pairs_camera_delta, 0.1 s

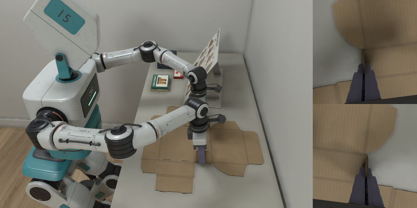R 184 222 1158, 16 80 57, -12 59 -80, 2. L 209 89 1338, 15 81 57, -12 59 -80, 2. Base. Camera 893, -3 -81 -59

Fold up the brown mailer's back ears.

R: position x=-4 y=+1 z=-2 grip=-2 | L: position x=-4 y=+2 z=-2 rotation rx=+0.0 ry=+0.0 rz=+0.0 grip=-2 | base forward=+0 left=+0 turn_left=+0.0
